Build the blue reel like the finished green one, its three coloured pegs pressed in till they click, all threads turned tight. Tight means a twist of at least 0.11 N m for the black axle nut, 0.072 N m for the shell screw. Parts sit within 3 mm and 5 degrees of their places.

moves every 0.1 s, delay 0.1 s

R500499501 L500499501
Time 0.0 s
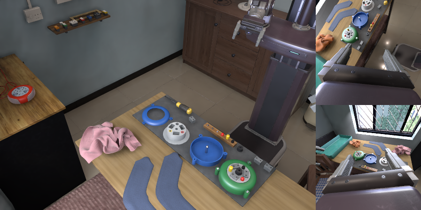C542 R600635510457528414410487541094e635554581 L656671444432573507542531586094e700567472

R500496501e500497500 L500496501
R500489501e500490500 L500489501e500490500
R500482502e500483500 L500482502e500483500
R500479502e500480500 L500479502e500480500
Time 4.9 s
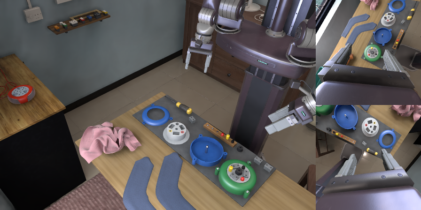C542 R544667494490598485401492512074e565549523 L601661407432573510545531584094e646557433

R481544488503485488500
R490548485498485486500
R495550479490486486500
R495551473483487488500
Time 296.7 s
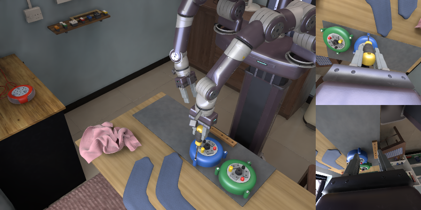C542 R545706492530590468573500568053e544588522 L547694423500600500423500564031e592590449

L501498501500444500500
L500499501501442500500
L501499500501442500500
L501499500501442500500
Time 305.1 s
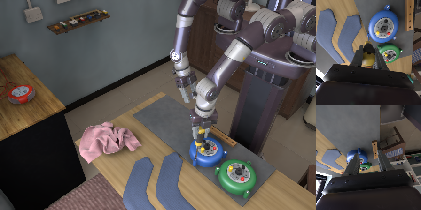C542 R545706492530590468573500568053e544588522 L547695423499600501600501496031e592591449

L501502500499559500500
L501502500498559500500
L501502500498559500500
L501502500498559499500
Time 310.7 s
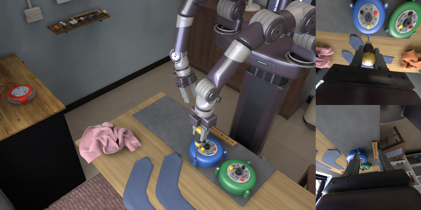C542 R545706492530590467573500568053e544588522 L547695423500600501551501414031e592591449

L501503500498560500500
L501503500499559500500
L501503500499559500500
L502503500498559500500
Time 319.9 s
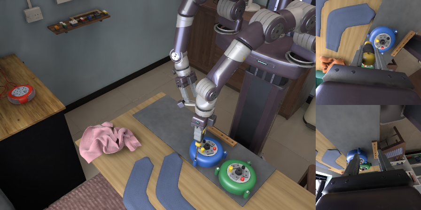C542 R545706492530590467573500568053e544588522 L547695423500600500554500584031e592591449

L502504500499541500500
L502503500499547500500
L501503500499548500500
L501503499499548500500
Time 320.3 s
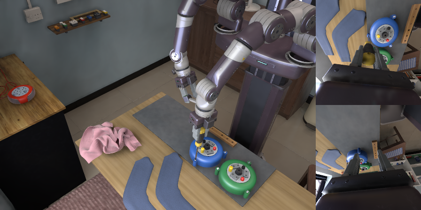C542 R545706492530590467573500568053e544588522 L547695423500600500594500533031e592591449

L501503499499548500500
L501503500499548500500
L501503500499548500500
L501503500499548500500
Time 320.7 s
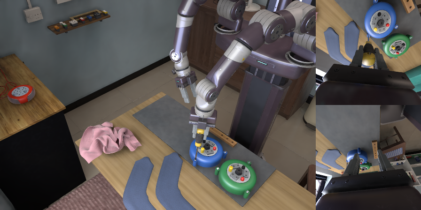C542 R545706492530590468573500568053e544588522 L547695423500600501596500471031e592591449

L501503500499547500500
L501503500499543500500
L501503500499537500500
L502503500499535500500
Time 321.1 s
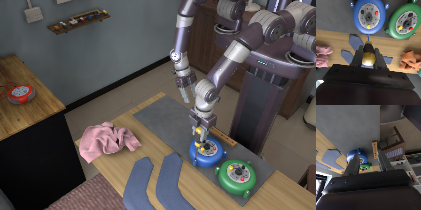C542 R545706492530590467573500568053e544588522 L547695423500600501552501414031e592592449

L502503500499535501500
L501503500499534500500
L501503500498534500500
L501503500498535500500
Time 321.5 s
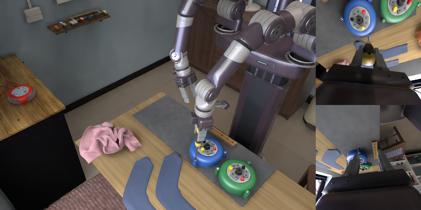C542 R545706492530590467573500568053e544588522 L547695423500600501503501400031e592591449

L501503500499535500500
L501503500499534501500
L502503500499534501500
L501502500499534500500
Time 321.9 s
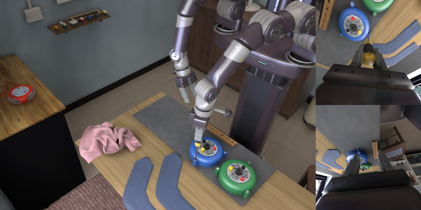C542 R545706492530590468573500568053e544588522 L547695423500600501453501412031e592591449

L501502500499534500500
L501502500499535500500
L501502500499535501500
L502502500499535501500
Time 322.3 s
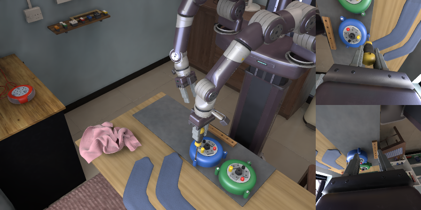C542 R545706492530590468573500568053e544588522 L547695423500600501415501447031e592591449

L501502500499533501500
L501502500499525500500
L501499500500494500500
hold
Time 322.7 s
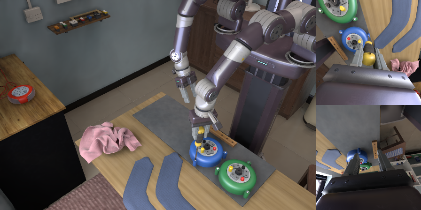C542 R545706492530590468573500568053e544588522 L547695423500600501406500467031e592591449

hold
hold
hold
L501501500
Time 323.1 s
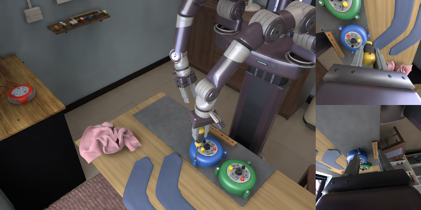C542 R545706492530590468573500568053e544588522 L547695423500600501407500464031e592591449

L501502500500501500500
L501502500500506500500
L501502501500511500500
L501502501499508500500
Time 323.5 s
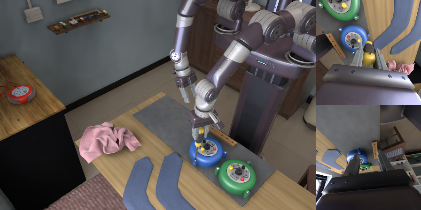C542 R545706492530590468573500568053e544588522 L547695423500600501404501472031e592592449

hold
L502502500500501501500
hold
L501502500
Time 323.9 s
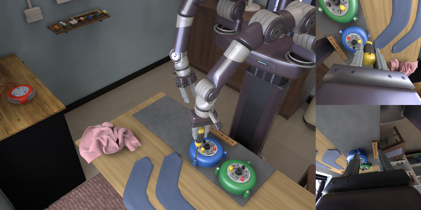C542 R545706492530590468573500568053e544588522 L547695423500600501403500474031e592591449

L501502500500501500500
L501502500500508500500
L501502501499514500500
L501502501499511500500
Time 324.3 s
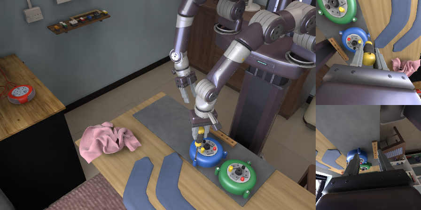C542 R545706492530590468573500568053e544588522 L547695423500600501401500484031e592591449

hold
hold
L502493500
L502485501500499501500
